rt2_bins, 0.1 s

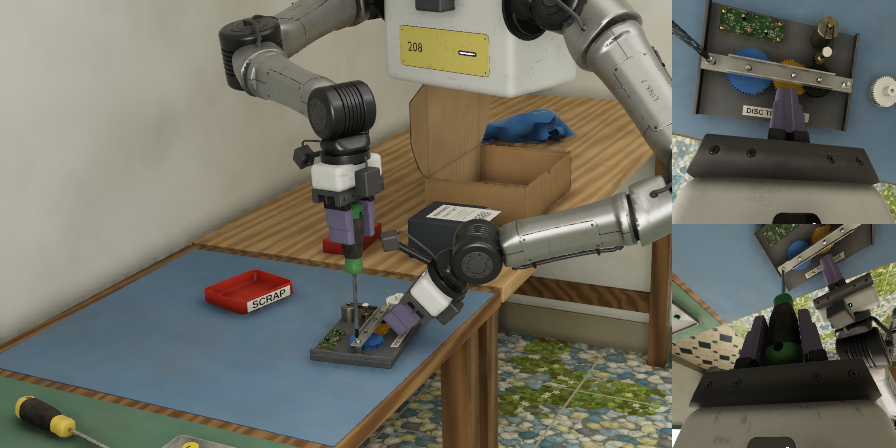R 480 195 201, -1 4 -100, -99 -14 0, 33. L 395 192 34, 34 -63 -70, -88 -48 0, 0. Base. Camera 1454 1329 707, -61 -73 -31, -76 65 -5

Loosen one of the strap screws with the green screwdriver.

0 128 128 128 128 128 86 255 128 128 128 128 128 128 254 128 128 128
